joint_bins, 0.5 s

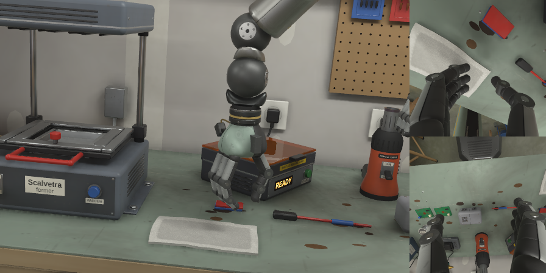R joints 113 15 -118 122 -60 8 103, 401 -51 243, 0 0 -100, 0 100 0, 126, tips 0 -75 145, 23 74 147, 0 74 147, -23 74 147. L joints 96 -24 138 108 46 -8 -49, 435 298 69, 0 -3 -100, 51 -86 2, 39, tips 0 35 145, 23 -23 147, 0 -22 147, -23 -23 147. Torso joints 935. Camera -476 310 407, 97 7 -24, 9 -99 7

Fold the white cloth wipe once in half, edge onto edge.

126 127 127 127 129 126 127 255 128 128 128 128 128 128 128 128 128 128 128 128 127 128 143 143 115 113 49 44 128 123 128 128 129 127 128 128 127 128 129 127 132
